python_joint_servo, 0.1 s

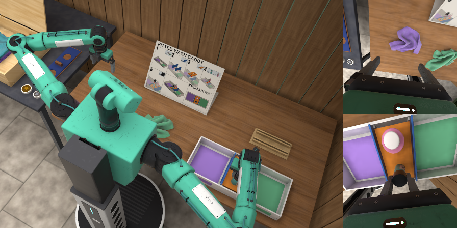R joints 82 118 -92 131 87 -81 13, 262 -548 132, 0 0 -100, 0 -100 0, 37. L joints 109 69 -93 128 105 -98 59, 425 311 275, -1 0 -100, -1 -100 0, 110. Torso joints 617. Base. Camera -450 -455 1562, 51 21 -84, 46 -89 6
right.servo_j([1.429, 2.063, -1.600, 2.289, 1.523, -1.407, 0.231])
right.gripper.move(0.037)
left.servo_j([1.903, 1.207, -1.616, 2.232, 1.833, -1.710, 1.032])
left.gripper.move(0.110)
torso.move(0.617)
base.move(0.000, 0.000, 0.000)

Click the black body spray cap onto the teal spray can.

right.servo_j([1.435, 2.059, -1.619, 2.286, 1.512, -1.400, 0.233])
right.gripper.move(0.027)
left.servo_j([1.906, 1.203, -1.614, 2.228, 1.838, -1.714, 1.033])
torso.move(0.615)
